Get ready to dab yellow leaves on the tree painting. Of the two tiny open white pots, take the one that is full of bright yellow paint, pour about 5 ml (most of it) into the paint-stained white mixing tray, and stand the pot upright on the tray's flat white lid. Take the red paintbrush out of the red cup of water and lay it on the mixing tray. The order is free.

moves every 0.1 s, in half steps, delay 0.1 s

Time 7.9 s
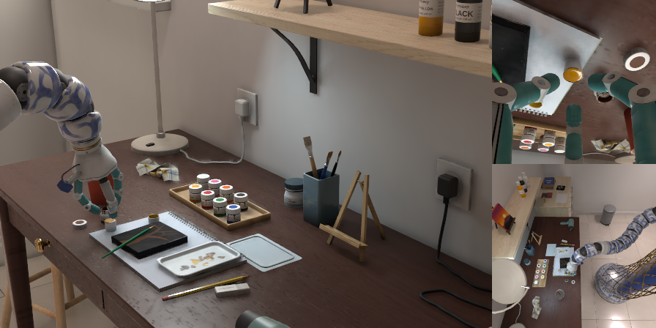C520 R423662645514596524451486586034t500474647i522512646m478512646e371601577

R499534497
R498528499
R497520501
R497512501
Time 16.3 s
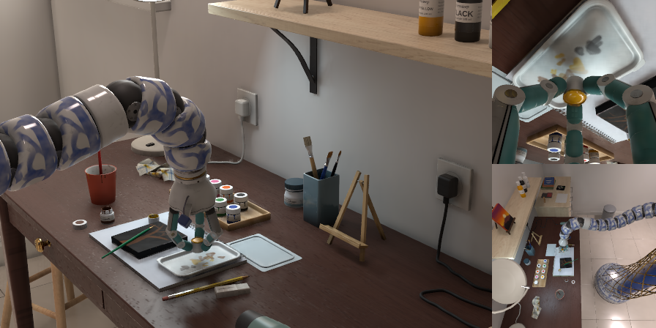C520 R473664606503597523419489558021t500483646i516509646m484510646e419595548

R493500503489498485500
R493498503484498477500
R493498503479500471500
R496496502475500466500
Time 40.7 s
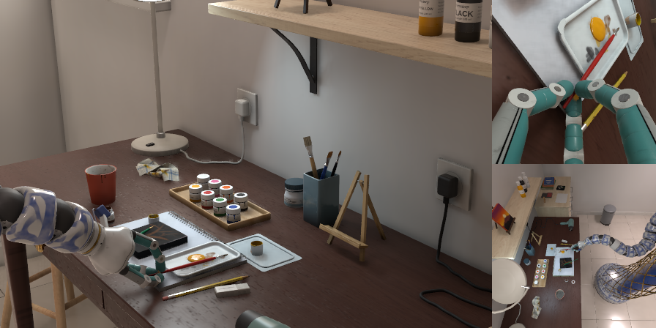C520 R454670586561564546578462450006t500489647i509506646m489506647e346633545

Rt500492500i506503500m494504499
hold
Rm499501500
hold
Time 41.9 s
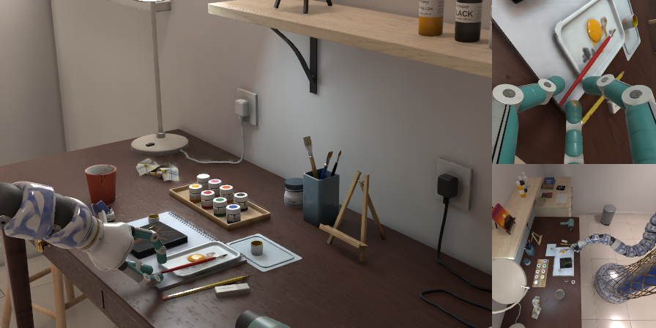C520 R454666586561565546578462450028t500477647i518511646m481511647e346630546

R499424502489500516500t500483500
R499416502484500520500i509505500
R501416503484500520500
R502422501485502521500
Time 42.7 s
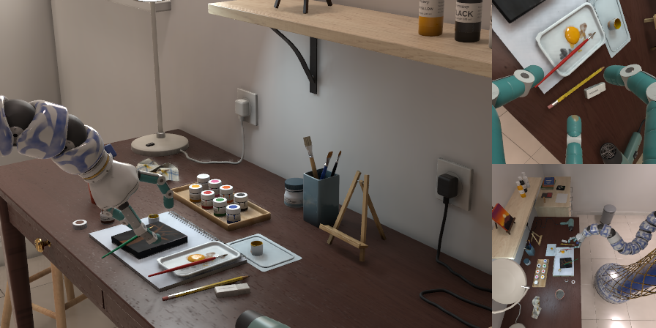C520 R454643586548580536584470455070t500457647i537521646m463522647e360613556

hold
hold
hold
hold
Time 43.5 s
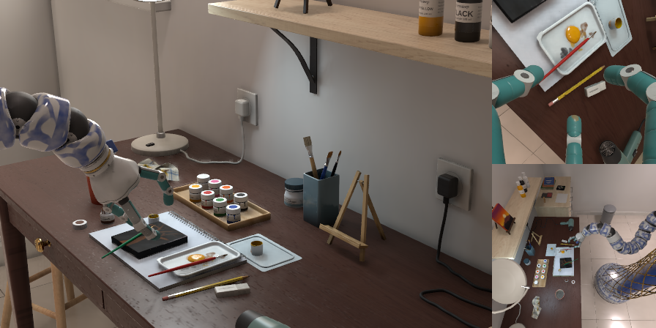C520 R454643586547581535584470455070t500457647i537521646m463522647e361613557

hold
hold
hold
hold
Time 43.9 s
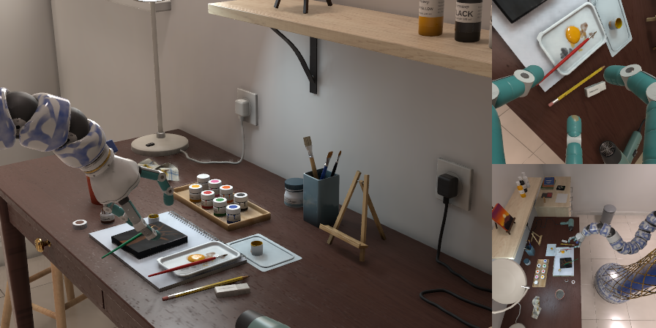C520 R454643586547581535584470455070t500457647i537521646m463522647e361613557

hold
hold
hold
hold
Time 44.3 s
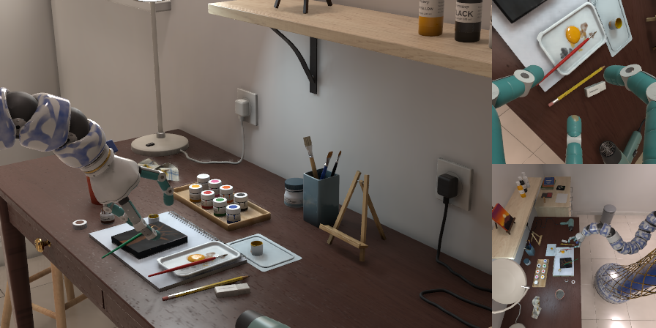C520 R454643586547581535584470455070t500457647i537521646m463522647e361613557

hold
hold
hold
hold
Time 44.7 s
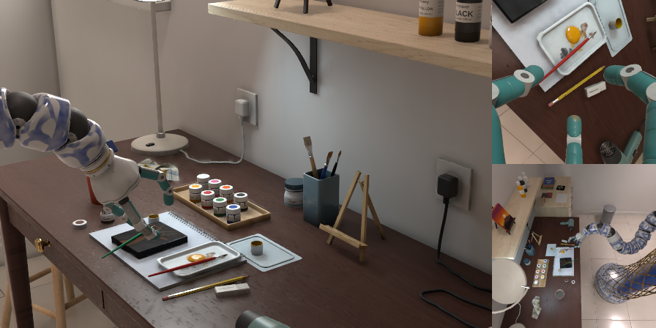C520 R454643586547581535584470455070t500457647i537521646m463522647e361613557

done
